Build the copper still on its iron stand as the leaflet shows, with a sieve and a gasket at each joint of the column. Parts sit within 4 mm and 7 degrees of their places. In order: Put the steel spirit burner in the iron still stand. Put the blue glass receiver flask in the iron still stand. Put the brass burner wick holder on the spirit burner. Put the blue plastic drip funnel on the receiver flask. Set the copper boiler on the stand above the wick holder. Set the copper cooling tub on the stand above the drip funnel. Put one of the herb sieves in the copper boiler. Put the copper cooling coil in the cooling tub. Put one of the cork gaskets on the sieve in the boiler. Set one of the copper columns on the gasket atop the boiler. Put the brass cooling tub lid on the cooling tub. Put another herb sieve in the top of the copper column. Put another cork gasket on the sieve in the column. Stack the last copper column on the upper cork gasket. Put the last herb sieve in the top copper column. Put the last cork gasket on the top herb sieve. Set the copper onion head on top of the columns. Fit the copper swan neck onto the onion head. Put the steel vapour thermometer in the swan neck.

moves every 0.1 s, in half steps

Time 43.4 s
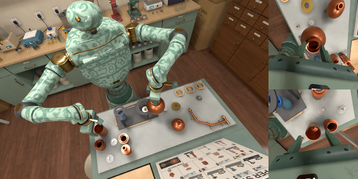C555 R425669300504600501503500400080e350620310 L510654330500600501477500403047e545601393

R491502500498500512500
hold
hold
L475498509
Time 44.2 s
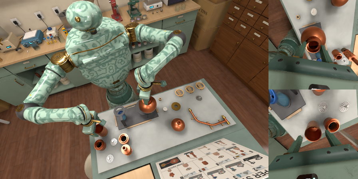C555 R424674300499600501504501400080e352621309 L496656334500600500478500403047e543602390

R498538503 L463510509
R499530502 L481514505
R499522502 L494514503
R501512503 L501508503
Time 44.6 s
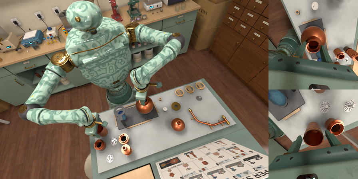C555 R424680301500600501504501400080e352624310 L493659334500600500477500403047e542604388

L499502502
L499498502500500500500
hold
L499498502500500500500
hold
R500498500
hold
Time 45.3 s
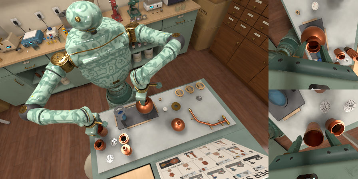C555 R424680300500600501504501400080e352624310 L493659334500600501477501403047e542604388

R500498500
hold
hold
R499498502 L499496502
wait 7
R499498502500500500465 L499496502500500500515
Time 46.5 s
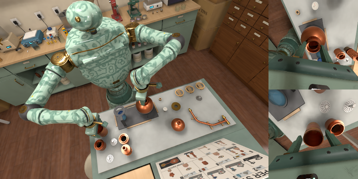C555 R424680300500600501504501400080e352624310 L493659334500600501477501403050e542604388

L499498502
hold
hold
hold
R500492500 L499488502
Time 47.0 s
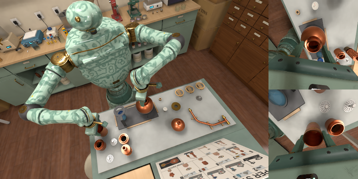C555 R424680300500600501504501400059e352624310 L493659334500600501477501403062e541604388

R500482500 L501472503
R504458505 L516464504
R509434512 L541468509
R520414522 L570484514
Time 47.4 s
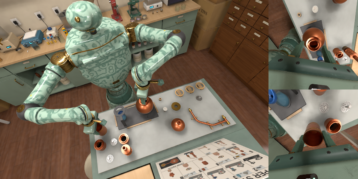C555 R425672301500600501504501400059e353620309 L496653335500600501477501403062e543600391

R528406532 L592504519
R537408541 L601518520
R543410547500502500500 L605522522498500499500
R550422555 L605522522
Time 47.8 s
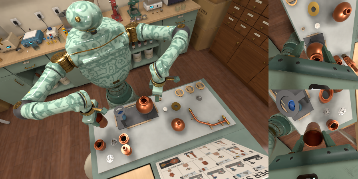C555 R431654309499600500504501400059e360611307 L516656339500600501477501403062e551601402

R557436562 L605524522
R556458561 L603528521
R547476551498500499500 L603532521
R529490534 L601536520
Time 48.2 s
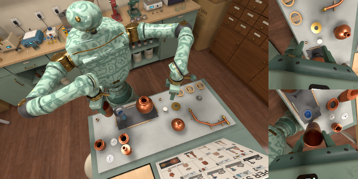C555 R442644321499600500504500400059e373606305 L538662343499600500477500403062e557604413

R512496516 L598538518
L595540518
L595544518
L595548518
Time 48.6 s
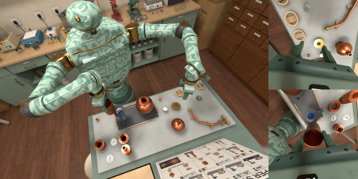C555 R444644322500600500504500400059e375606305 L558670347499600500477500403062e559608419

L597548519499500497500
L595548518
L591548517
L583542516
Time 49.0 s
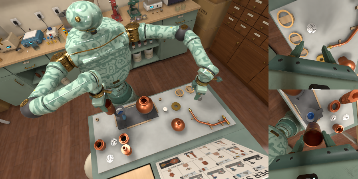C555 R444644322500600500504500400059e375606305 L578681351500600500477500403062e559613420

L565532511
L540520506
L517508503
hold
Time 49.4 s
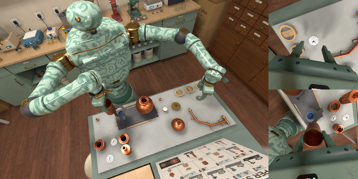C555 R444644322499600500504500400059e375606305 L588686352500600500477500403062e558616417

hold
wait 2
L498498499
hold
hold
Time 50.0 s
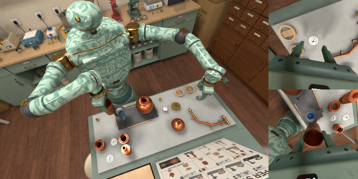C555 R444644322500600500504500400059e375606305 L588686352500600500477500403062e558616417

R503498502 L500498500500500500470
R528500504
R553504504502500501500 L500502500
R560508503 L498518499500502500500
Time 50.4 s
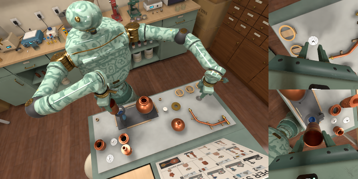C555 R451645323499600501504501400059e381606305 L588686352500600500477500403032e558616417

R550514505 L497534498
R528518504e527520501 L497536498
R508518502 L497528501
R500510500 L497514501
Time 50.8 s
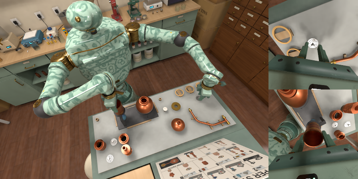C555 R456649323499600501503501400059e387609306 L587693352500600500476500403032e558620415

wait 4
R499498502
hold
hold
hold
R500500500500500500515 L499498502500500500474
